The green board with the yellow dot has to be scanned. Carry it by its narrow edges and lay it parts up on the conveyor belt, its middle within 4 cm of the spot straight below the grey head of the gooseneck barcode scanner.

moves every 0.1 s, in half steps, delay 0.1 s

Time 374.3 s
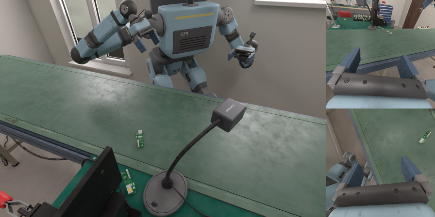C541 R485576446553579468443504418094e382598480 L600602469435509425425508566094e668657575

hold
R499504492
R496508478501500497500
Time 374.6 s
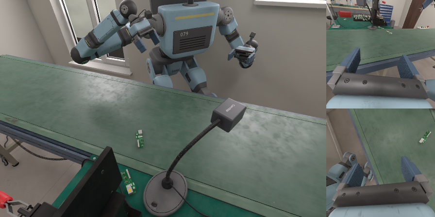C541 R485576446553579468443504418094e382598480 L600602469435509425425508566094e668657575

R494516460502502495500
R492526443504502492500
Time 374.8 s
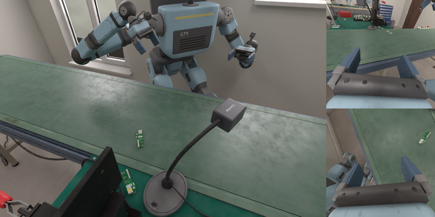C541 R484577443554578468443505418094e382600480 L601602469435509425425508566094e668657575

R488532428505504490500
R486536416505504490500
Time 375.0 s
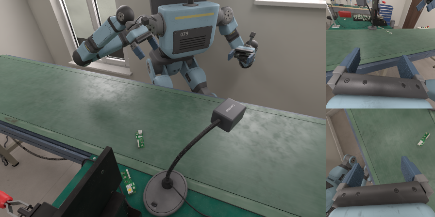C541 R483580436556577469443509419094e383603481 L601602469435509425425508566094e668657575

R486538411503504490500
R486538409503506490500
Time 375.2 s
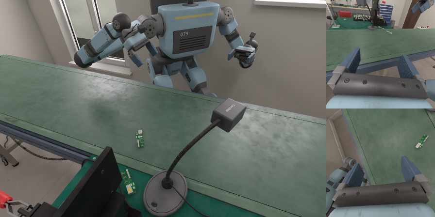C541 R482584426559575470442513420094e383605482 L600602469435509425425508566094e668657575

R486538409503506490500
R485538407501508491500e499482492
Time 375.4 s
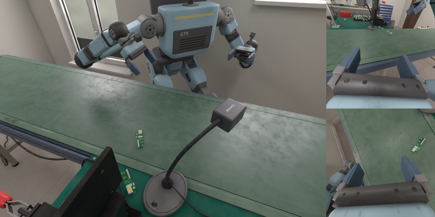C541 R480589416561573469441516421094e383606482 L600602469435509425425508566094e668657575

R485536407502508493500
R486536409502508495500
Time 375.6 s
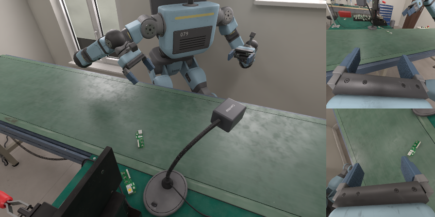C541 R479593406562572468439519423094e383605481 L600602469435509425425508566094e668657575

R485538407500510496500
R485538407499510496495e510480471
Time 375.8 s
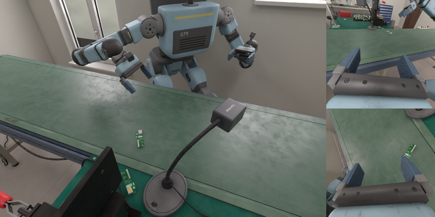C541 R477597395562571467437521425094e383600479 L601602469435509425425508566094e668657575

R483536408497510499500e523508464
R482536406498512501488e534536460
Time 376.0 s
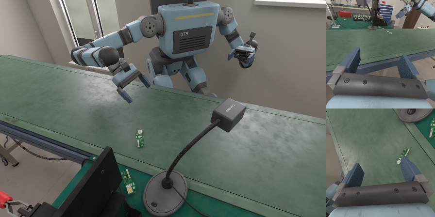C541 R475602385562570465435521427094e384598476 L600602469435509425425508566094e668657575

R484538406497514503500
R484540406496516506493
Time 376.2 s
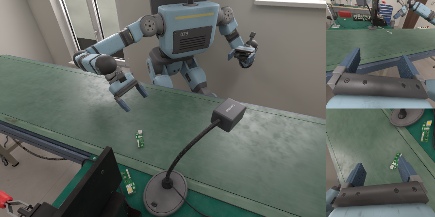C541 R473606375560570462431520430082e388602471 L600602469435509425425508566094e668657575

R482538406495516508500
R482538406493518511495
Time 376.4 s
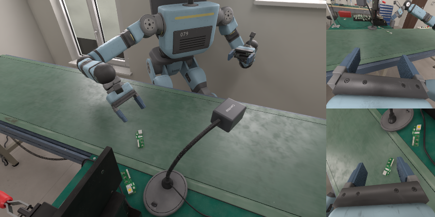C541 R471611364556571457427518434075e393606466 L600602469435509425425508566094e668657575

R482538406494520513500
R481538407494520513495
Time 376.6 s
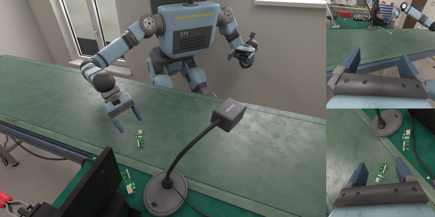C541 R469615354549573452422513439070e399610461 L600602469435509425425508566094e668657575

R483540408492520514500
R488544409493518511500
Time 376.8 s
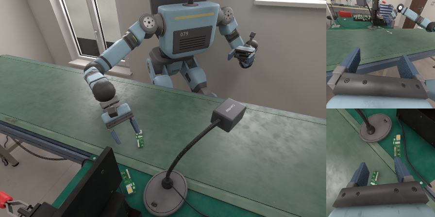C541 R467620344542574448417508444065e404612456 L600602469435509425425508566094e668657575

R494546421495514508500
R502548435496510508500
